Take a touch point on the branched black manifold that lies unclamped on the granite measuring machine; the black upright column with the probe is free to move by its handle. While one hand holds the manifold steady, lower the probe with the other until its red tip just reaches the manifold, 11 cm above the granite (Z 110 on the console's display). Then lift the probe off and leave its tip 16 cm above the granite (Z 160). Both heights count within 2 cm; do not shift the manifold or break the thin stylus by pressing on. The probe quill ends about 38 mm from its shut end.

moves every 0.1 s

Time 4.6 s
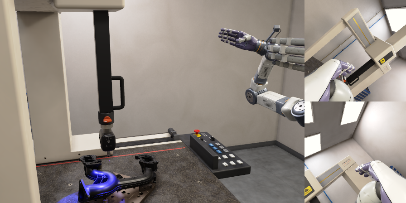C515 R590512572412490453460464584096t515488623i521606624m504606625r487607622l472604602e647594621 L587514421465496593593509536096t515512623i521394624m504394625r487393622l472396602e640600373

hold
R500497500e500497500 L500497500
R500490500e500490500 L500490500e500490500
R500482500e500482500 L500482500e500482500
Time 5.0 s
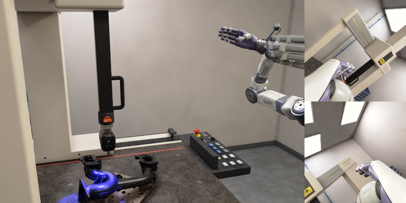C515 R590509572412490453460464584096t515488623i521606624m504606625r487607622l472604602e647593621 L587511421465496593593509536096t515512623i521394624m504394625r487393622l472396602e640599373

R500479500e499479500 L501479500e500479500
R500482500e498482500 L501482500e500482500
R500489500e499490500 L500489500e500489500
hold
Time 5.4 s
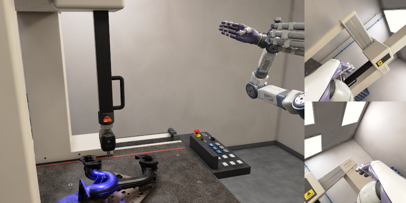C515 R590504572412490453459464584096t515488623i521606624m504606625r487607622l472604602e647586621 L587505421465496593593509536096t515512623i521394624m504394625r487393622l472396602e640592373

hold
hold
hold
hold
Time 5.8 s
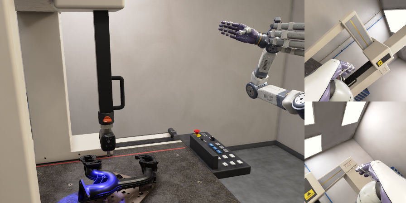C515 R590503572412490453460464584096t515488623i521606624m504606625r487607622l472604602e647586621 L587505421465496593593509536096t515512623i521394624m504394625r487393622l472396602e640592373

B500495498
B500485493
B500472487
B500460481
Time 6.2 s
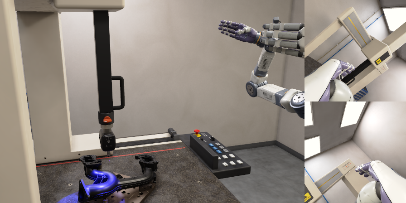C515 R591503580411490456462464585096t515488623i521606624m504606625r487607622l472604602e648586628 L584505429467495594594509533096t515512623i521394624m504394625r487393622l472396602e637592379

B501449476
B503441472
B504436470
B504434469
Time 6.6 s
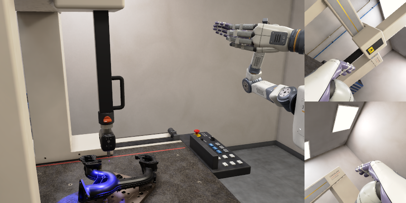C515 R591504615408490463469464588096t515488623i521606624m504606625r487607622l472604602e652586654 L571505466475496597596509525096t515512623i521394624m504394625r487393622l472396602e621592408

B506436470
B508440471
B508446473
B508453477
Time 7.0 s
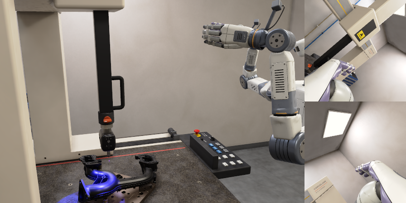C515 R592504649405490471476464590096t515488623i521606624m504606625r487607622l472604602e657586683 L560505501483496598598509517096t515512623i521394624m504394625r487393622l472396602e605592440

B507463482
R501499496 B505474487
B503487493
hold
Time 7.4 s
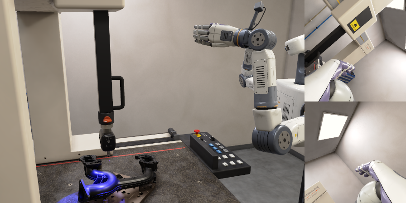C515 R593504662404490474479464591096t515488623i521606624m504606625r487607622l472604602e659586696 L556505516486496599599509514096t515512623i521394624m504394625r487393622l472396602e598592455

hold
hold
hold
hold
